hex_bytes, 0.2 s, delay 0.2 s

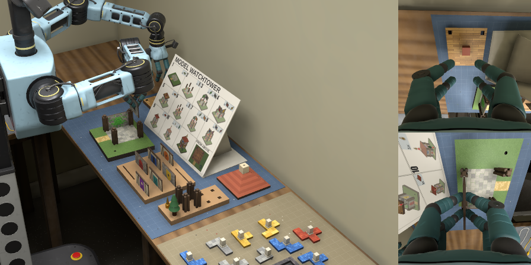R -241 1162 2010, 0 100 -1, -89 0 -45, 0, tips 19 -7 129, 19 6 130, -19 6 130, -19 -7 130. L -161 1162 2226, 0 100 0, 52 0 -85, 34, tips 19 25 131, 19 -25 131, -19 -25 131, -19 25 131. Base. Camera 1305, 0 54 84, 100 0 0

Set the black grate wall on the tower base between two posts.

80380485C800800800FFF800800800800800800800800800800800800800800800800800800B1E800800800800800800800800800800800800800800800
